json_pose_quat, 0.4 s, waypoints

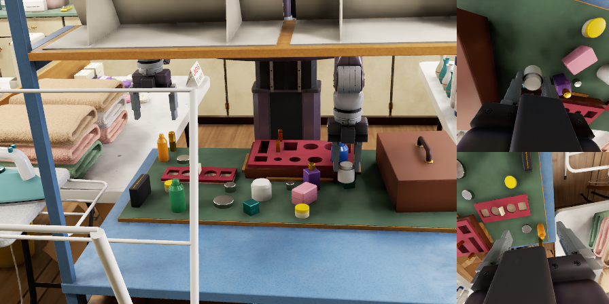R 471 -308 192, 0 0 -100, 0 -100 0, 94. L 567 204 93, 0 0 -100, 3 -100 0, 41. Base. Camera 1955 171 750, -90 -17 -40, -16 98 -6
{"right": {"position": [0.471, -0.308, 0.192], "rotation": [0.000, 1.000, 0.000, -0.001], "gripper": 0.094}, "left": {"position": [0.567, 0.204, 0.093], "rotation": [0.002, 1.000, 0.013, 0.002], "gripper": 0.041}, "base": [0.000, 0.000, 0.000]}

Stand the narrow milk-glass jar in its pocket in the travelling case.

{"right": {"rotation": [0.000, 1.000, 0.000, 0.000]}, "left": {"position": [0.463, 0.156, 0.171], "rotation": [0.000, 0.998, -0.059, -0.002], "gripper": 0.033}}
